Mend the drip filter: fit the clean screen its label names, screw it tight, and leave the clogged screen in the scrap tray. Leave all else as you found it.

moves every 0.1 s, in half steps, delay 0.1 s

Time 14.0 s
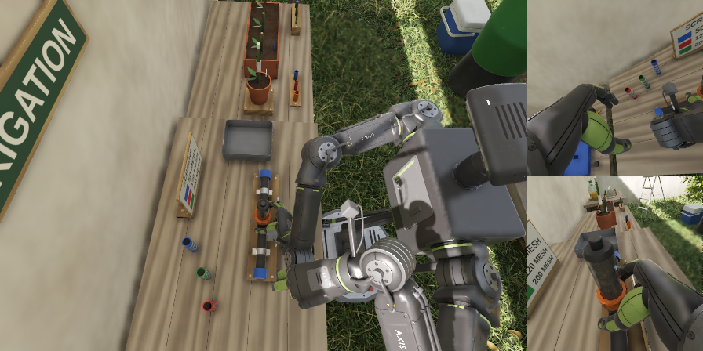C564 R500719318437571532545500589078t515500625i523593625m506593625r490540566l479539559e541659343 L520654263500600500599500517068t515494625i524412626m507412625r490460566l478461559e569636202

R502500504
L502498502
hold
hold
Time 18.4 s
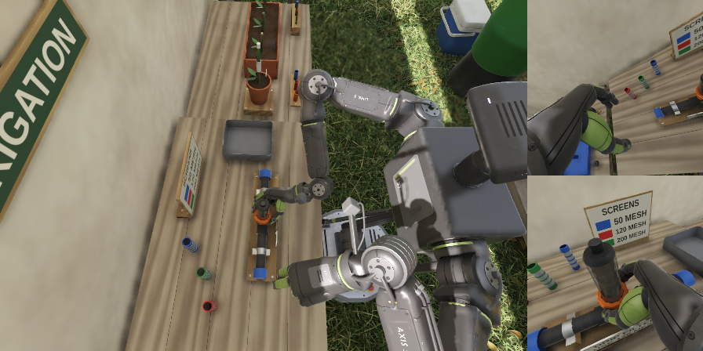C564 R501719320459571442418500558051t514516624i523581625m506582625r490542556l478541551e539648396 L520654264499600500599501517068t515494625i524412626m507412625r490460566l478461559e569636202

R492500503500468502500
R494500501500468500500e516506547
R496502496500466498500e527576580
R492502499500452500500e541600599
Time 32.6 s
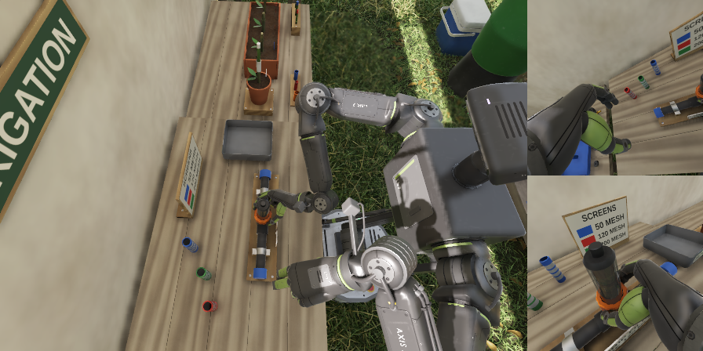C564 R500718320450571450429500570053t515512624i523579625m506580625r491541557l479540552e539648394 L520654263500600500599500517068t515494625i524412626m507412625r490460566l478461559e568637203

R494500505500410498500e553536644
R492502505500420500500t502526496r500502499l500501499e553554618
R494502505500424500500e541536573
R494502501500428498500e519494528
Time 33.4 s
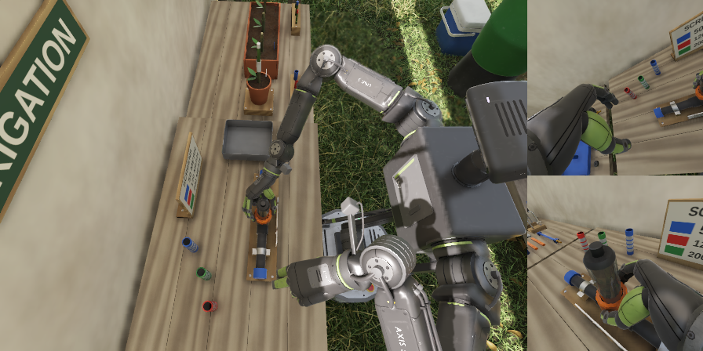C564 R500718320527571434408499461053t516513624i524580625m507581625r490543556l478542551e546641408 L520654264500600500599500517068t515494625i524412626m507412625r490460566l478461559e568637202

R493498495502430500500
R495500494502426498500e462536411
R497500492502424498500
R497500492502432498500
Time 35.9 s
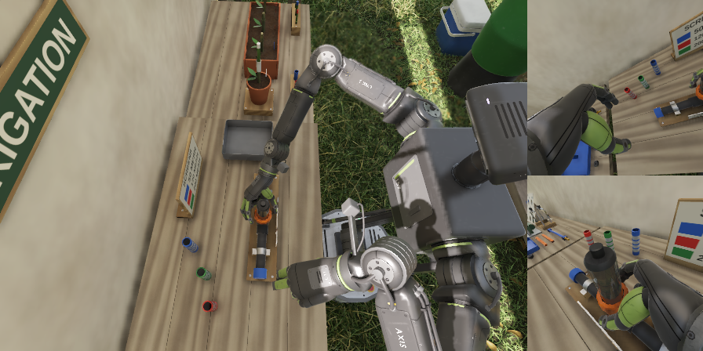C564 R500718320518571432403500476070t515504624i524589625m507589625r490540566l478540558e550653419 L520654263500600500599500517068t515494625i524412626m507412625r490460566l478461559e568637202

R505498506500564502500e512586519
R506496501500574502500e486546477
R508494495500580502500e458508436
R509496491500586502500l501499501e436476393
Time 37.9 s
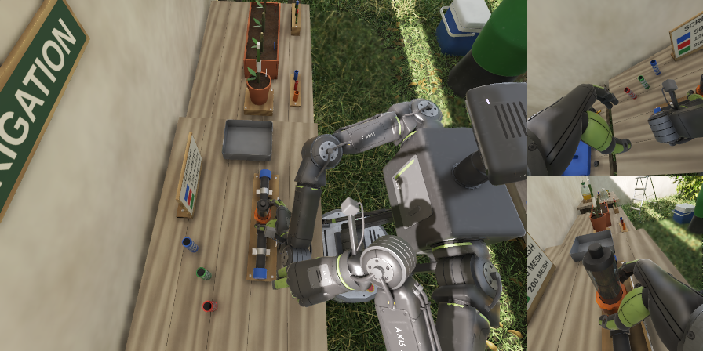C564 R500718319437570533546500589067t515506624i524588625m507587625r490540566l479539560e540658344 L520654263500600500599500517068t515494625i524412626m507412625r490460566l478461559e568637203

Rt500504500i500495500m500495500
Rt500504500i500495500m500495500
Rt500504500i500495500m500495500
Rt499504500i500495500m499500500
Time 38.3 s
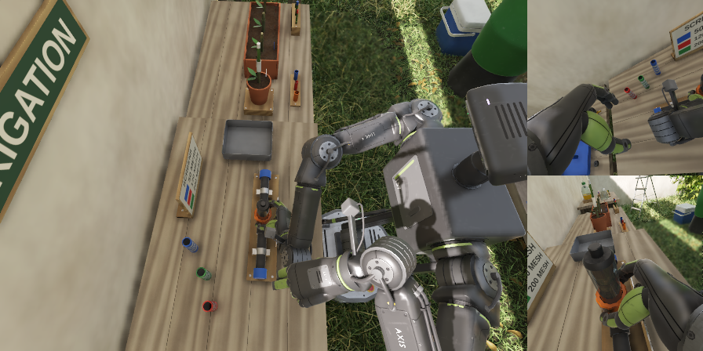C564 R500718319437570533546500589055t515511625i524580626m506581626r490540566l479539560e540658344 L520654263500600500599500517068t515494625i524412626m507412625r490460566l478461559e568637203

Rt500502500i499499500m500499500
Rt500512499i499495500m500494499r500500498l500501498
Rt501521497i499491499m500489498r500500497l500500497
Rt502525496i499488498m499487497r500500497l501500497
R503498506500486498500r500500497l501500497
R503498508500466498500t502526495i499486498m500486496r500500497e487492535
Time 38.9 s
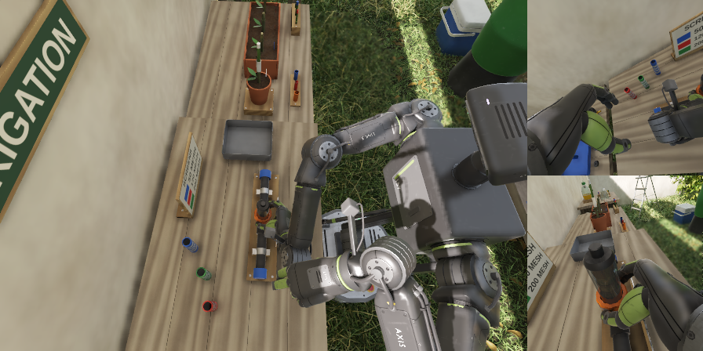C564 R500718320435571528539500592052t516513624i524579625m506580625r490540562l479539556e540657346 L520654263500600500599500517068t515494625i524412626m507412625r490460566l478461559e568637203

R503498510500442500500t501526495i499487498m500486497r500500497l500500498e478502568
R503498512500422500500m500487497r500500497l500500498e475514597
R499498514498412500500e480500610
R497498514498406500500r500501497l500501498e490472613
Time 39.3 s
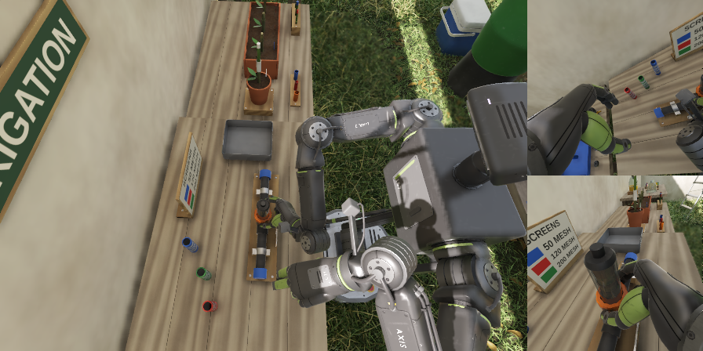C564 R500718320431571487482500598052t516512624i524578625m506579625r490540559l479539553e535657365 L520654263500600500599500517068t515494625i524412626m507412625r490460566l478461559e568636203

R495498512500402500500e501456620
R493498513500402500500e514458627
R491498511500402500500t501526495r499501499l500501499
R491500509500402498500e541478641
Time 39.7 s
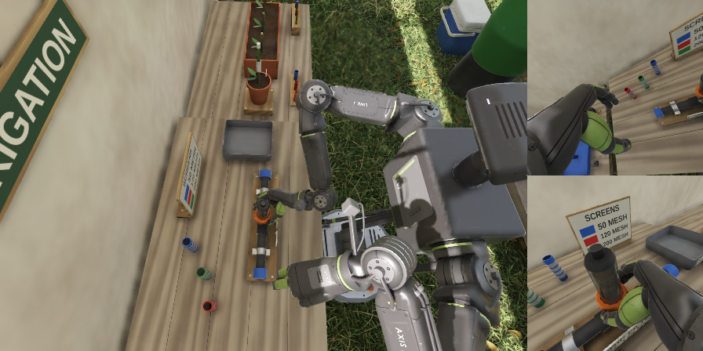C564 R500718320452571448426500567052t515512624i524578625m506579625r490541557l479541552e538648392 L520654263500600500599500517068t515494625i524412626m507412625r490460566l478461559e568637203

R493500507500406498500e551516642
R492502505500408498500r500502499l500501499e554536624
R492502505500414498500e544530582
R494504503500422500500e521500532
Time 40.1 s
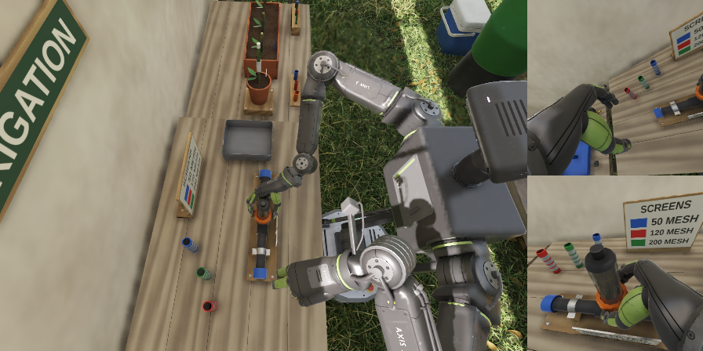C564 R500717320496572430400501506052t516513624i524579625m507580625r490543556l478542551e549652417 L520654264500600500599500517068t515494625i524412626m507412625r490460566l478461559e568636202

R494504501498428498500
R494502499498430498500
R492500499498430500500e466436409
R492498497500432500500e463464401
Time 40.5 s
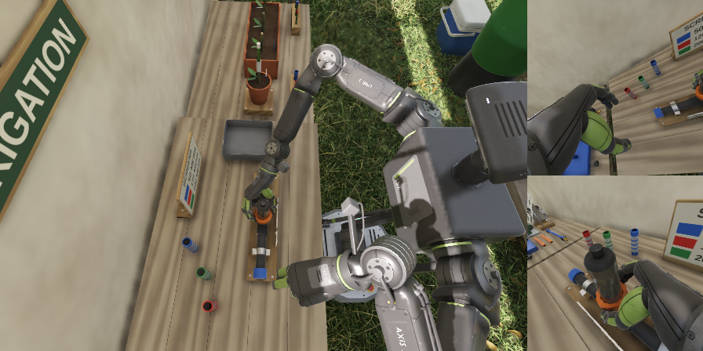C564 R500717320532570437411500454052t516513624i524579625m507580625r490543556l478542551e545641407 L520654263500600500599500517068t515494625i524412626m507412625r490460566l478461559e568637202

R492498497500430500500e461504405
R494500497502426498500e461536405
R495500494502426498500
R495500494500434500500
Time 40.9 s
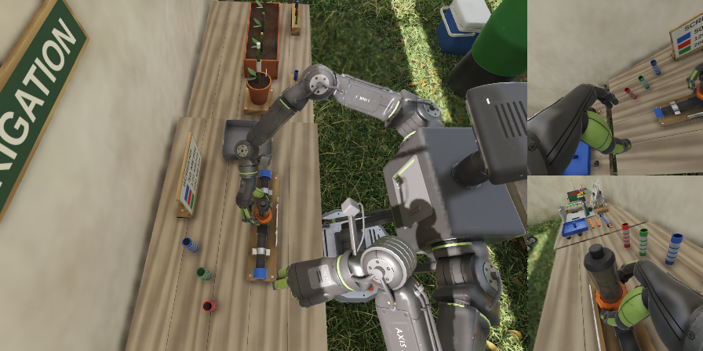C564 R499717320560571463448500415052t516513624i524579625m507580625r490543556l478542551e538646388 L520654263500600500599500517068t515494625i524412626m507412625r490460566l478461559e568637202

R498500496500448500500
R500498498500472500500
hold
Rt499525495
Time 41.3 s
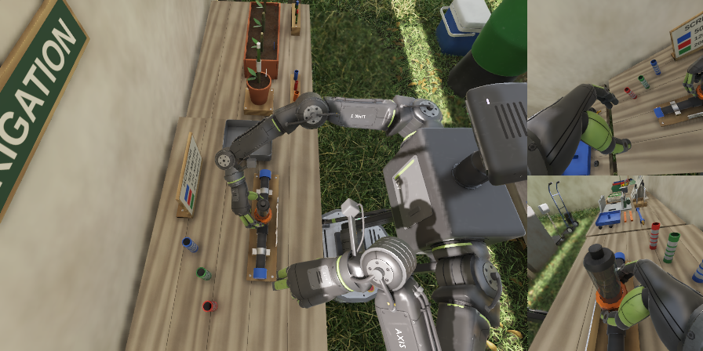C564 R499717320568570479470500405052t516513624i524579625m507580625r490543556l478542551e535655378 L520654263500600500599500517068t515494625i524412626m507412625r490460566l478461559e568637203

hold
Rt499518497i499491499m500490498
Rt500505500i500497500m500497500
R500500502t500499500i500501500m500501500
R500500502500508500500t500497500i500503500m500503500
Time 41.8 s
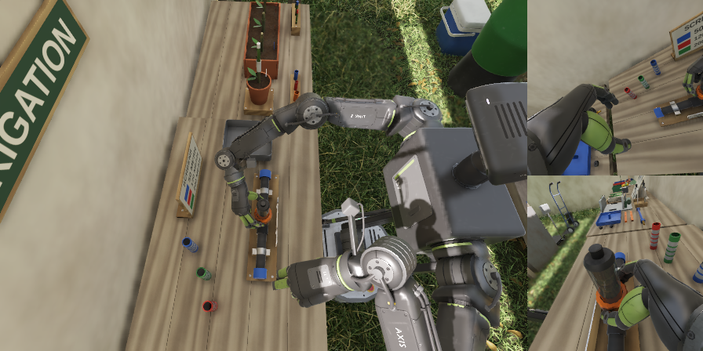C564 R499717320568570479470500405054t516512624i524581625m507582625r490543556l478542551e535655378 L520654263500600500599500517068t515494625i524412626m507412625r490460566l478461559e568637203

R502498504502516500500t500494500i500505500m500505500
R502496504500528500500t500490500i499509500m500509500r500499502l500499501
R502496504500542502500t500494500r500498506l501498505
R505496506500560502500i500503500m500502500r500499504l500498504
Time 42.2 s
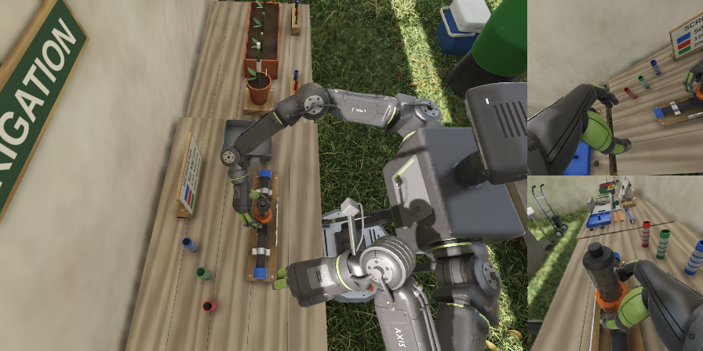C564 R499718320562570466452500412072t516504624i524590625m507590625r490542558l478541552e537647386 L520654263500600500599500517068t515494625i524412626m507412625r490460566l478461559e568637202

R505496508500572502500t499500500r500497504l501498506
R507496507500574500500i500499500r500498504e533454571
R509498507500570500500l501500504e530478568
R511502505500568500500t500501500l500500502
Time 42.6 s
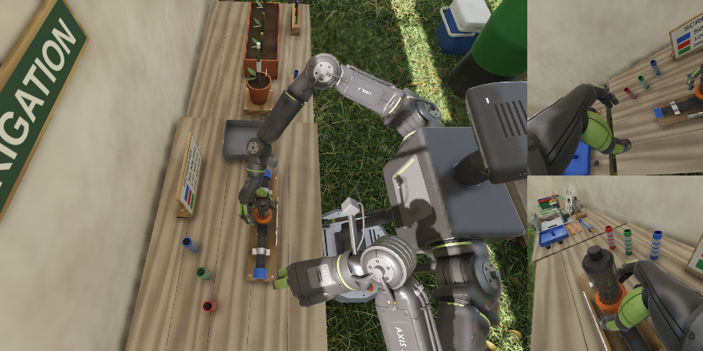C564 R499717320536570439414500449071t515504624i524589625m507589625r490539564l479539559e544638403 L520654263500600500599500517068t515494625i524412626m507412625r490460566l478461559e569637202

R512504503502564500500r500501502
R512504505504560500500e534616589
R509500507502560500500e527616556 Le500500500
R504496504500566502500e507580511
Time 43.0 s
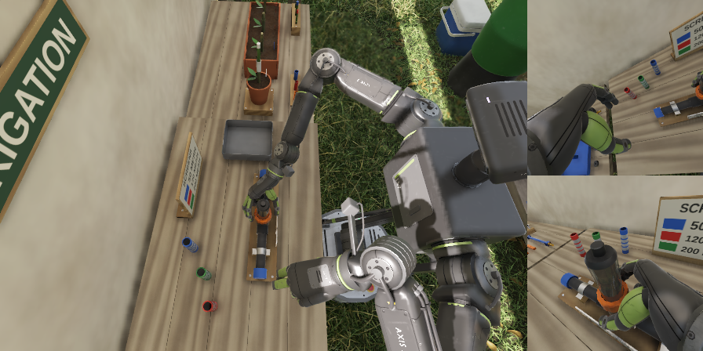C564 R500718320506571430400501493070t515504624i524589625m507589625r490540566l478539560e551659421 L520654264500600500599500517068t515494625i524412626m507412625r490460566l478461559e569636202

R506496499500574502500e481540472
R508494495500580502500e455502430
R507494493500586502500e438478391
R507496493502592502500e437494363
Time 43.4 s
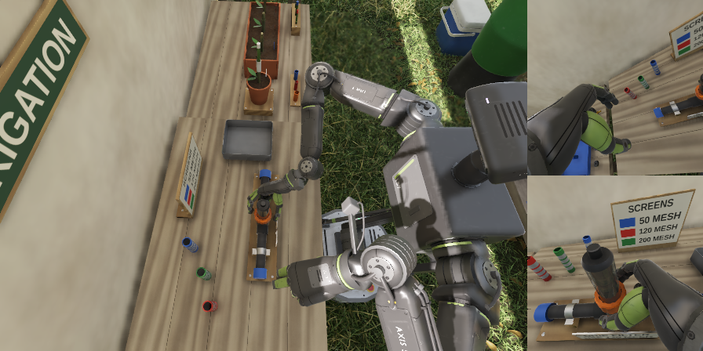C564 R500717321466571438413501550070t515504624i524589625m507589625r490540566l478539560e544662409 L520654264500600500599500517068t515494625i524412626m507412625r490460566l478461559e568636202

R507498491502594502500e446492344
R507500489502596500500e458482331
R507498489504598502500e479480333
R507494489504598502500e496504350
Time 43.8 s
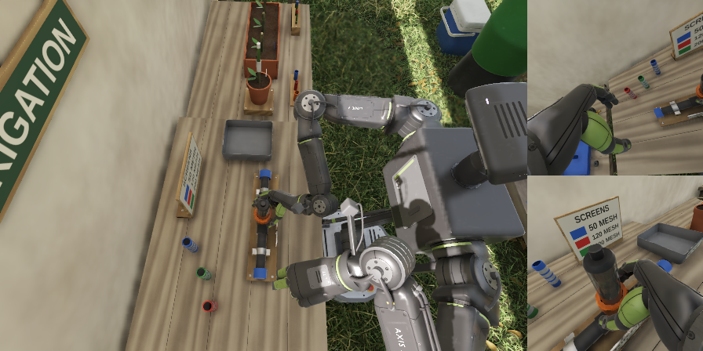C564 R500718320434571476467501594070t515504624i524589625m507589625r490540566l478539560e535660376 L520654263500600500599500517068t515494625i524412626m507412625r490460566l478461559e568636202

R503494490502596502500e509496363
R501498492502592500500e522478369 Le500502500
R499494492502578502500e528470389
R501496494500560500500e527486417
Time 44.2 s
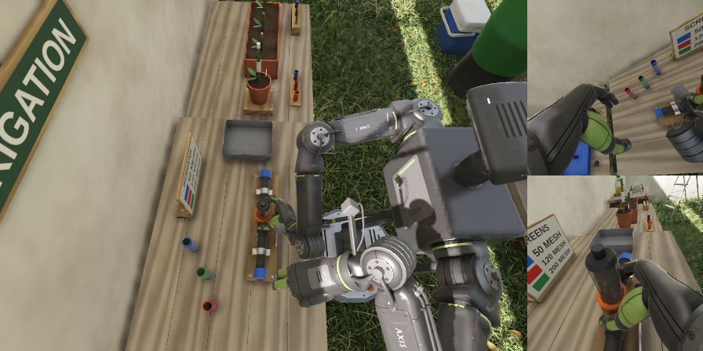C564 R500718320434571527537499593070t515504624i524589625m507589625r490540566l478539560e538657350 L520654263500600500599500517068t515494625i524412626m507412625r490460566l478461559e568636203

R502494498498534500500
hold
R502498504500502500500
R502498502500500500500
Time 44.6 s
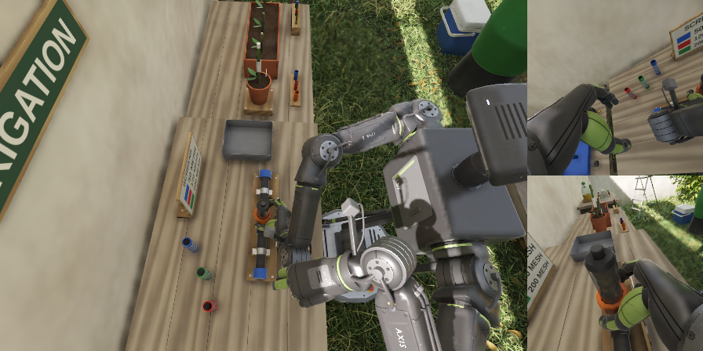C564 R500717320438571533547500588070t515504624i524589625m507589625r490540566l478539560e540657345 L520654263500600500599500517068t515494625i524412626m507412625r490460566l478461559e568636203

hold
hold
hold
Rt500505500i500495500m500495500
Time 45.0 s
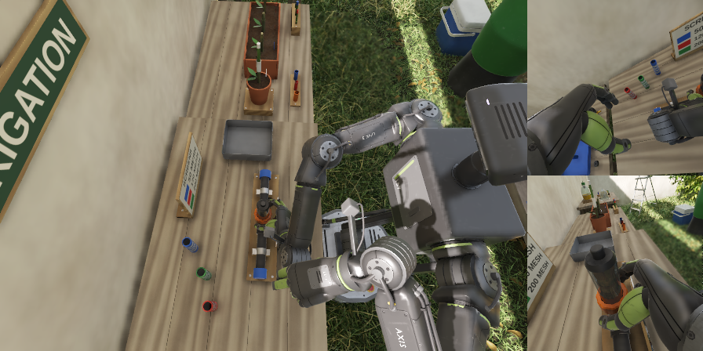C564 R500717319438571533546500589070t515504624i524589625m507589625r490540566l478539560e540657344 L520654263500600500599500517068t515494625i524412626m507412625r490460566l478461559e568636203

hold
Rt500505500i500495500m500495500
Rt500505500i500495500m500495500
Rt500505500i500495500m500495500
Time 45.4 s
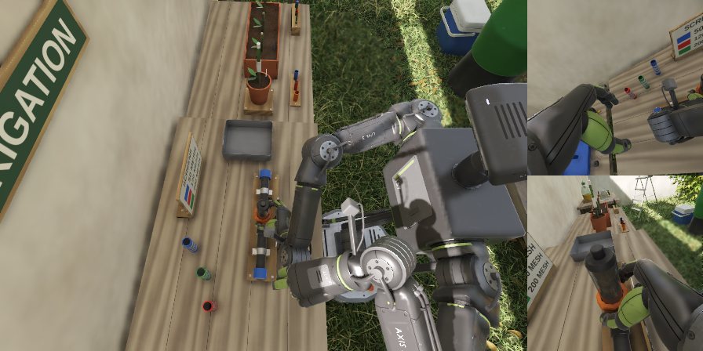C564 R500717320438571533546500589058t515510624i524583625m507583625r490540566l478539560e540657344 L520654263500600500599500517068t515494625i524412626m507412625r490460566l478461559e568636203

Rt500499500i500495500m500495500
Rt500501500i500499500m500499500
Rt500510500i500496500m499496499r500500499l501500499
Rt501520498i499492499m499492498r500500497l501500497
Rt502526495i499488498m499488497
R502498504500492500500m500488497r500500497l501500497
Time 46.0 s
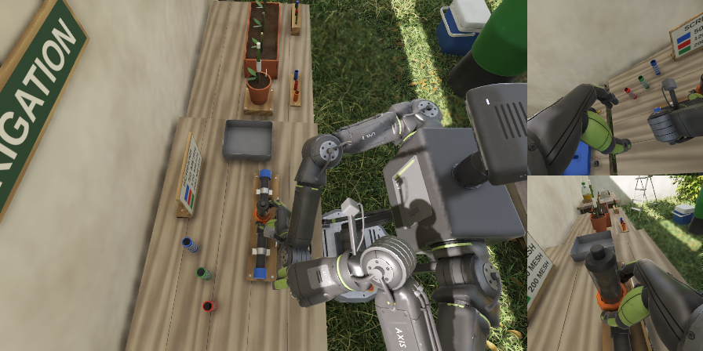C564 R500717320437571533546500589053t515513624i524580625m506581625r490540563l479539557e540657344 L520654263500600500599500517068t515494625i524412626m507412625r490460566l478461559e568636203

R503498506500474500500t502526495i499487498m500486497r500500497l501501497e490494527
R503498510500454500500e481502556
R503498512500432500500t501525496r500500497l500500498e476510587
R501498514498416500500m500487497l500500498e478510606
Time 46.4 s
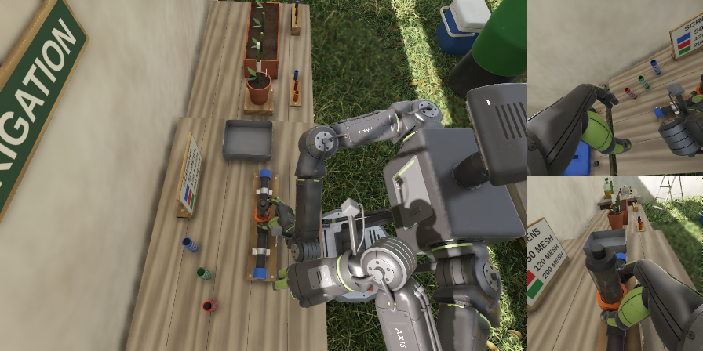C564 R500717320430571511514499599052t516512624i524579625m506580625r490540560l479540554e537657356 L520654263500600500599500517068t515494625i524412626m507412625r490460566l478461559e568636203

R499498514498408500500r500501497l500500498e486482612
R497498512498404500500e497458617
R495498512500402500500e508456628
R493500511500402500500i499489499m500489498r499501499l500501499
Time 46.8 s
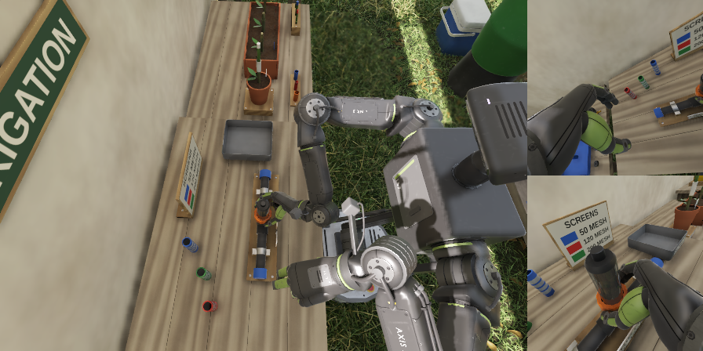C564 R500717320441571462446500584052t515512624i524578625m506579625r491541557l479540552e536651382 L520654263500600500599500517068t515494625i524412626m507412625r490460566l478461559e568636202

R493500509500402500500
R493500509500402498500e549500644
R493502507500408498500t501527495r500501499l500501499e555532636
R493502507500412500500e552538606
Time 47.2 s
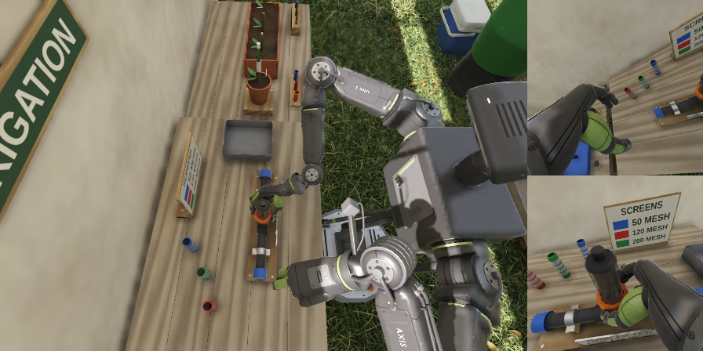C564 R500717320480571432404500529052t516512624i524579625m507580625r490542557l478541551e545650411 L520654263500600500599500517068t515494625i524412626m507412625r490460566l478461559e569636202

R492502505500418500500e533516557
R494504503500426498500e509480509
R494504501498432498500
R492502499498432498500
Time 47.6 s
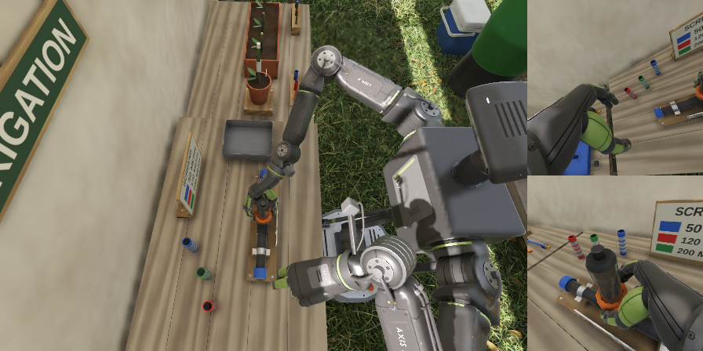C564 R500717320519571432404500473052t516513624i525580625m507581625r490542556l478541551e548646415 L520654264500600500599500517068t515494625i524412626m507412625r490460566l478461559e569636202

R490500497500432500500
R492498497500430500500e464488409
R492500497502426498500e462528413
R493500495502422498500
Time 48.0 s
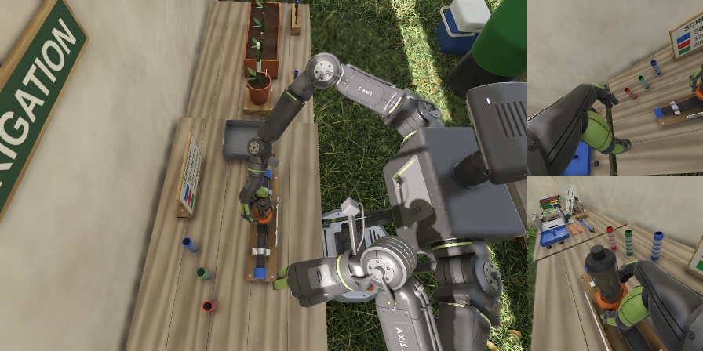C564 R500717320551570451431499427052t516513624i524579625m507581625r490542556l478541551e541641396 L520654263500600500599500517068t515494625i524412626m507412625r490460566l478461559e569636202

R495500494502430500500t499525495i498487498m500487497r500501500
R495500494500440500500
R498500496500460500500
R500500500
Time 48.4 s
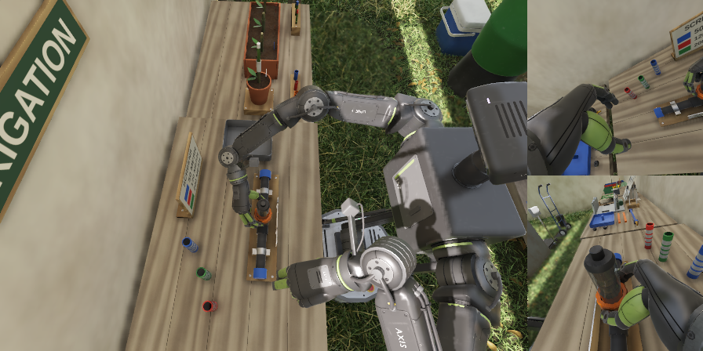C564 R499717320567570478469500405052t516513624i524579625m507580625r490543556l478541551e535654379 L520654263500600500599500517068t515494625i524412626m507412625r490460566l478461559e569636202

hold
hold
Rt499523496i498489498m499489498
Rt499510499i499495500m500495500
R500500502502508500500t500499500i500501500m501500500
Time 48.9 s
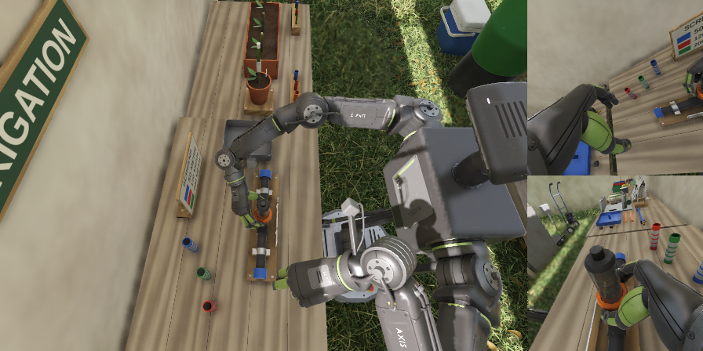C564 R500717320568570478470500405052t516513624i524580625m507581625r490543556l478541551e535654378 L520654263500600500599500517068t515494625i524412626m507412625r490460566l478461559e569636202

R500500504502516500500t500497500i500502500m500502500
R501500506500528502500t500496500i500504500m500504500
R503498506500540502500t500491500i500509500m499509500r500499502l500499502
R505494506500558500500t500493500m499509500r500499504l500498505
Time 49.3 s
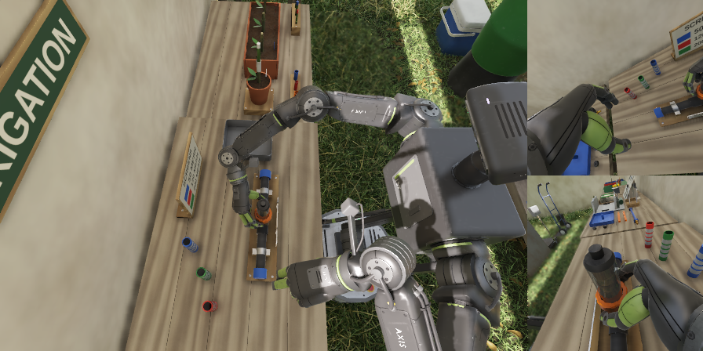C564 R499717320562571467452500412064t516507624i524586625m507586625r490543557l478541551e537647387 L520654263500600500599500517068t515494625i524412626m507412625r490460566l478461559e569636202

R507494507500572500500t499496500i499504500m499503500l500499504e531442579
R507496507498574502500t499500500r500498506l501498503e535450571
R509500507500570502500r500499505l501499504e532476569
R509500505502566500500r500499505l501500504e529516580
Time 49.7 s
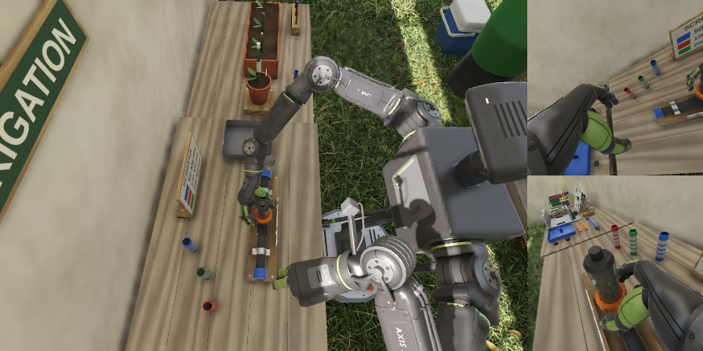C564 R499717320537570439415499448071t515504624i523590625m506590625r490540563l479539557e544638403 L520654263500600500599500517068t515494625i524412626m507412625r490460566l478461559e569636202

R510502501502562498500r500500502
R510504503502556498500r500500501
R509502505502552500500
R505498506502552502500
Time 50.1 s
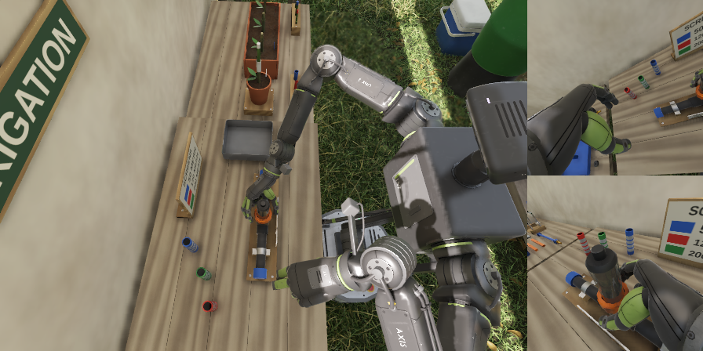C564 R500717320512571430401501484071t515504624i523590625m506590625r490540566l479539559e551657421 L520654263500600500599500517068t515494625i524412626m507412625r490460566l478461559e569636202

R504496502500562502500
R506496499500574502500e479548464
R510496495500582502500e449498420
R509496493500588502500e431466380
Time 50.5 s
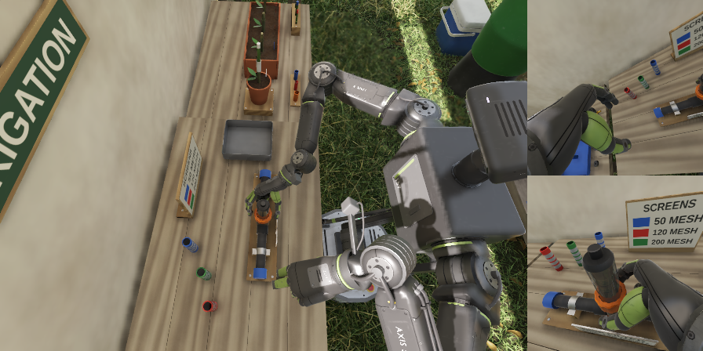C564 R500717321478571433405501532071t515504624i523590625m506590625r490540566l479539559e547667415 L520654264500600500599500517068t515494625i524412626m507412625r490460566l478461559e569637202

R507494491500592502500e432466354
R507498491502596502500e445470336
R507498491504596502500e464462325 Le500500500
R505494489504596502500e484460331 Le500498500
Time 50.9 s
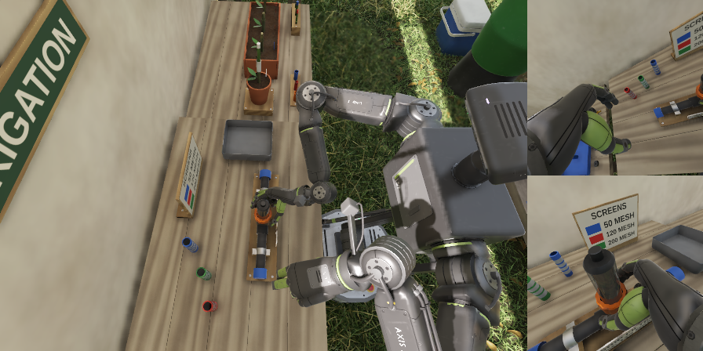C564 R500717320441571462447502585071t515504624i523590625m506589625r490540566l479539559e536660382 L520654263500600500599500517068t515494625i524412626m507412625r490460566l478461559e569636202

R505494489504598502500e500494351
R503496492502596500500e514500368 Le500500500
R501498494502588500500e523484379 Le500500500
R499494494502574502500
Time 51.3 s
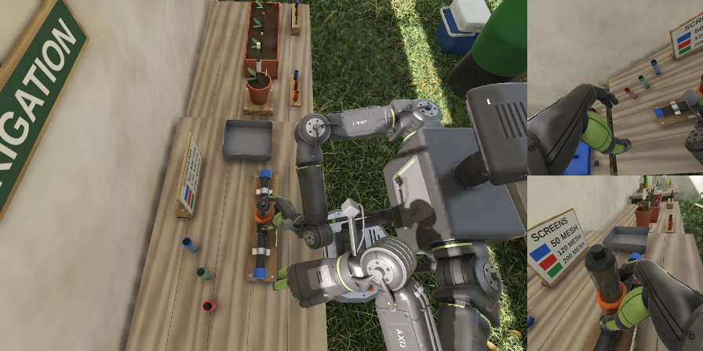C564 R500717320431571511516500599071t515504624i523590625m506589625r490540566l479539559e537658353 L520654263500600500599500517068t515494625i524412626m507412625r490460566l478461559e569636203

R501496494500552500500
R500496498498526500500
hold
hold
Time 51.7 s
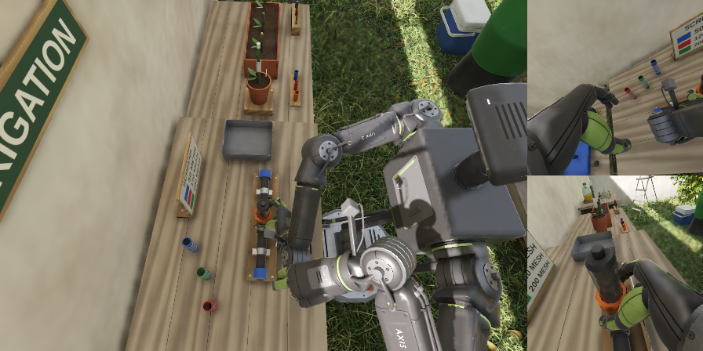C564 R500717319438571533547500588071t515504624i523590625m506589625r490540566l479539559e540657345 L520654263500600500599500517068t515494625i524412626m507412625r490460566l478461559e568636203

R502498504
hold
Rt500505500i500495500m500495500
hold
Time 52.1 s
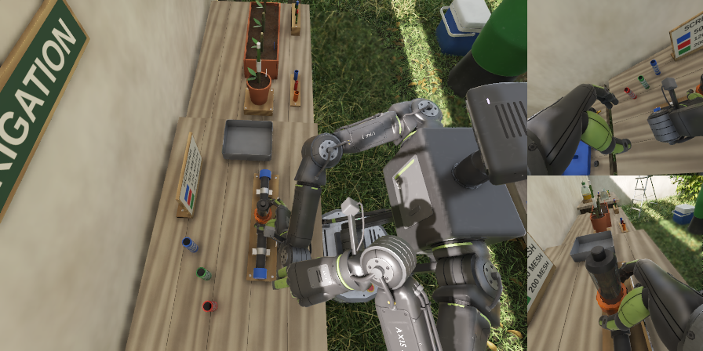C564 R500717320437571533546500589070t515504624i523589625m506589625r490540566l479539559e540657345 L520654263500600500599500517068t515494625i524412626m507412625r490460566l478461559e569636203

Rt500505500i500495500m500495500
Rt500504500i500495500m500495500
Rt500504500i500495500m500495500
Rt500504500i500495500m500495500
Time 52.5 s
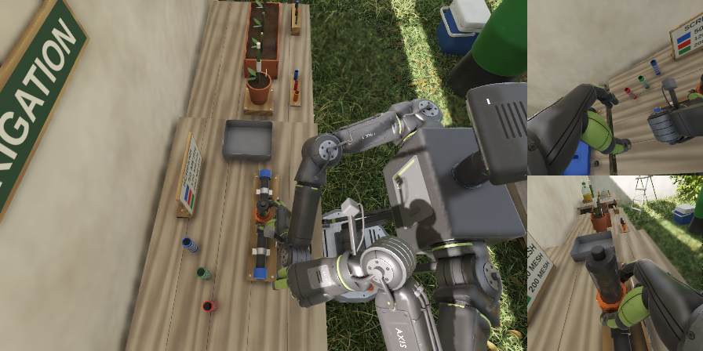C564 R500717320437571532546500589057t515510624i523582625m506582625r490540566l479539559e540657345 L520654263500600500599500517068t515494625i524412626m507412625r490460566l478461559e569636203

Rt500499500i500495500m501500500
Rt500502500i500499500m500499500
Rt501512499i500496499m500494499r500500499l500500499
Rt501522497i499491499m499490498r500500497l500500497
R502498502500496500500t501526496i499489498m499488497
R504498504500480500500t501524496i499489499r500500497l501500497
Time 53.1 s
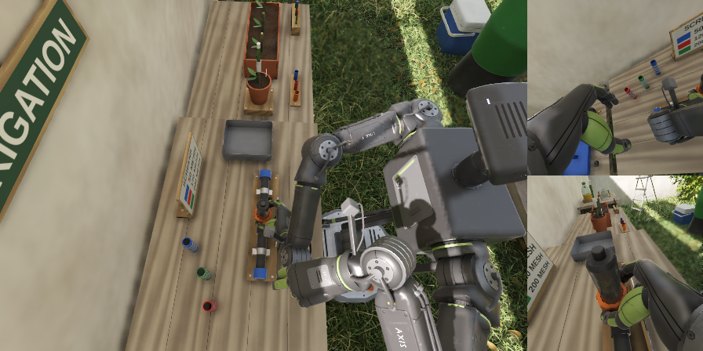C564 R500717320437571532545500589052t515513624i523579625m506580625r490540563l479539557e540657345 L520654263500600500599500517068t515494625i524412626m507412625r490460566l478461559e569636203

R505498508500458500500t501525495i499486498m500486497r500500497e484496546
R505498512500434500500l501501498e476506585
R503498514500416500500r500500497l500500498e476514607
R501498512498408500500e484486610
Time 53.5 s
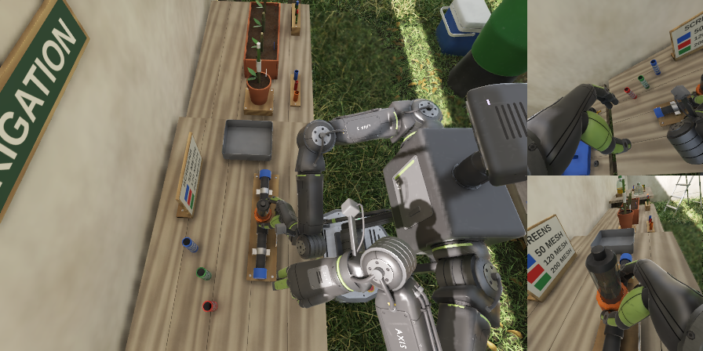C564 R500717320429571501501499600052t516512624i524578625m506580625r490540560l479540554e536657361 L520654263500600500599500517068t515494625i524412626m507412625r490460566l478461559e569636203

R499496512498406500500i499488498r500501497l500500498e494460613
R495498512500404500500e505456620
R495498512500404500500e518462629
R493498511500404500500r499501499l500501499
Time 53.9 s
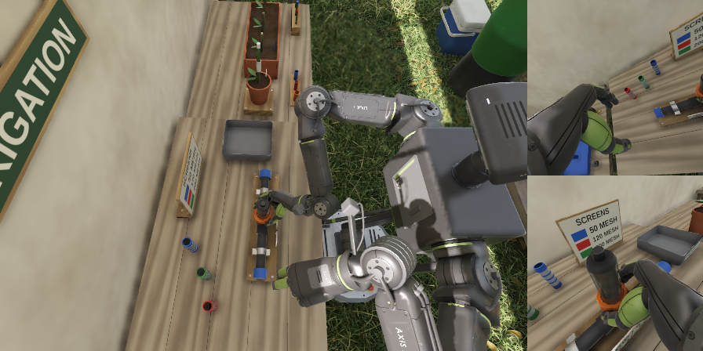C564 R500717320446571455436500577052t515512624i524578625m506579625r491541557l479540552e537649387 L520654263500600500599500517068t515494625i524412626m507412625r490460566l478461559e569636202

R493500509500404498500e543484641
R495500509500406498500e553520640
R495500507500410498500r500501499l500501499e553538616
R495502507500418498500e541528577
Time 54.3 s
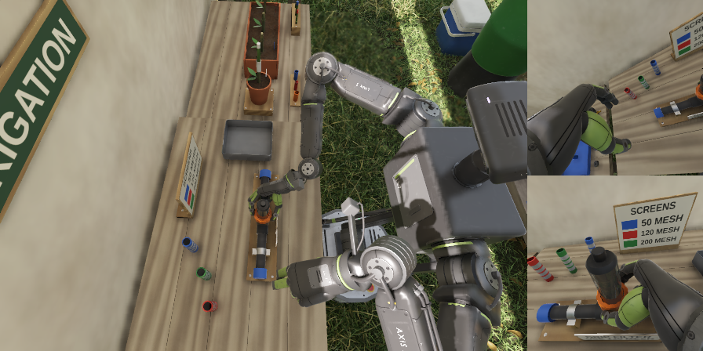C564 R500717320488571431402500518052t515513624i524579625m507580625r490542557l478541551e547650414 L520654264500600500599500517068t515494625i524412626m507412625r490460566l478461559e569636202

R496502504500424500500e516494523
R496502502500428500500
R494500501498430498500e476422430
R492496499498432498500
